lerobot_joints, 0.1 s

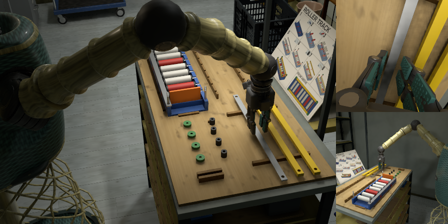R joints 138 36 13 97 -48 -52 -56, 761 -423 61, 0 0 -100, 96 -27 0, 30. Torso joints 628. Base. Camera 11 -1339 989, 33 73 -60, 89 -45 -5
{"j1.pos": 138.3, "j2.pos": 36.1, "j3.pos": 13.0, "j4.pos": 96.8, "j5.pos": -47.6, "j6.pos": -51.9, "j7.pos": -55.7, "grip.pos": 26, "t1.pos": 627.6, "forward.pos": 0.0, "left.pos": 0.0, "turn_left.pos": 0.0}

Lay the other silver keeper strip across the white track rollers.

{"j1.pos": 138.2, "j2.pos": 36.1, "j3.pos": 13.0, "j4.pos": 96.8, "j5.pos": -47.7, "j6.pos": -51.7, "j7.pos": -55.7, "grip.pos": 27, "t1.pos": 627.6, "forward.pos": 0.0, "left.pos": 0.0, "turn_left.pos": 0.0}
